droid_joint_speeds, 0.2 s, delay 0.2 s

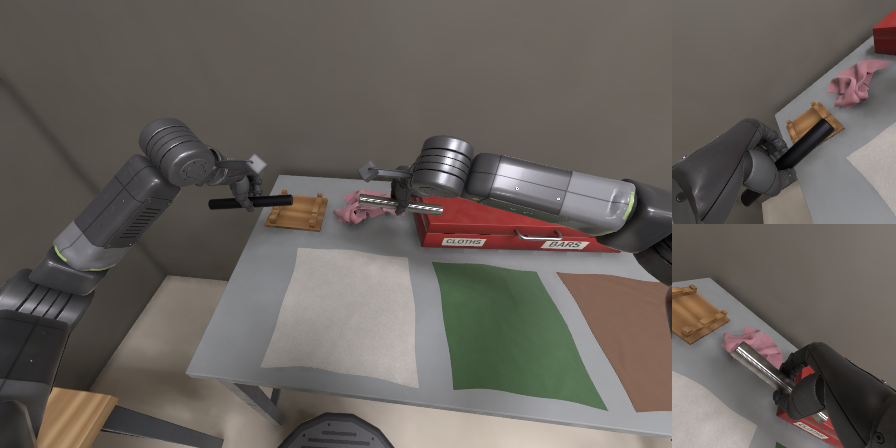R joints 91 38 -86 110 -131 81 -105, 532 -115 1029, 12 0 -99, 99 -1 12, 14, tips 15 34 123, 22 62 125, 6 63 124, -10 43 56, -22 42 51. L joints 58 43 -38 114 46 -93 40, 516 213 1041, 8 -1 -100, -99 9 -8, 17, tips 15 -30 124, 20 -63 126, 3 -62 126, -13 -61 119, -27 -58 109. Torso joints 309. Base. Head 3 43. Camera 92 5 1403, 71 4 -71, 5 -100 0

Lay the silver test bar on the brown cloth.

[0.01, 0.17, 0.02, 0.05, 0.10, -0.04, -0.13, 1.00, 0.000, 0.000, 0.000, 0.000, 0.000, 0.000, 0.000, 0.000, 0.000, 0.000, 0.000, 0.000, 0.000, 0.000, 0.000, 0.04, -0.16, -0.10, -0.02, -0.13, -0.10, 0.13, 0.98, 0.000, 0.000, 0.000, 0.000, 0.000, 0.000, 0.000, 0.000, 0.000, 0.000, 0.000, 0.000, 0.000, 0.000, 0.000, 0.000, 0.000, 0.000, 0.00, 0.00, 0.00]
